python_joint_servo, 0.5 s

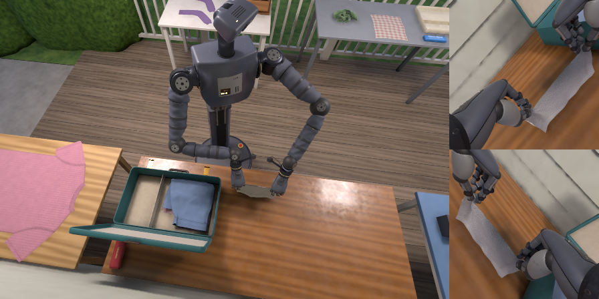R joints 32 22 -72 97 -1 -77 78, 484 -46 130, 3 0 -100, 99 -10 3, 0, tips 16 33 124, 21 47 125, 3 45 124, -12 47 122, -28 49 109. L joints 74 33 -120 79 52 -13 36, 571 127 130, 3 -2 -100, -73 69 -4, 0, tips 15 -37 124, 22 -51 126, 7 -50 126, -13 -47 122, -28 -49 109. Torso joints 875. Base. Camera 867 -259 1392, -45 14 -88, 29 96 0
right.servo_j([0.553, 0.378, -1.254, 1.685, -0.023, -1.348, 1.362])
right.gripper.move(0.000)
right.move_thumb(0.016, 0.033, 0.124)
right.move_index(0.021, 0.047, 0.125)
right.move_middle(0.003, 0.045, 0.124)
right.move_ring(-0.012, 0.047, 0.122)
right.move_little(-0.028, 0.049, 0.109)
left.servo_j([1.286, 0.570, -2.098, 1.373, 0.908, -0.219, 0.632])
left.gripper.move(0.000)
left.move_thumb(0.015, -0.037, 0.124)
left.move_index(0.022, -0.051, 0.126)
left.move_middle(0.007, -0.050, 0.126)
left.move_ring(-0.013, -0.047, 0.122)
left.move_little(-0.028, -0.049, 0.109)
torso.move(0.875)
base.move(0.000, 0.000, 0.000)

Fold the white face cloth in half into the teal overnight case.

right.servo_j([0.625, 0.402, -1.201, 1.870, 0.073, -1.536, 1.300])
right.move_thumb(0.020, 0.066, 0.108)
right.move_index(0.018, 0.028, 0.115)
right.move_middle(0.005, 0.037, 0.120)
right.move_little(-0.028, 0.050, 0.109)
left.servo_j([1.490, 0.634, -2.164, 1.561, 1.017, -0.295, 0.626])
left.move_thumb(0.020, -0.075, 0.105)
left.move_index(0.018, -0.028, 0.115)
left.move_middle(0.005, -0.039, 0.119)
left.move_little(-0.027, -0.049, 0.109)
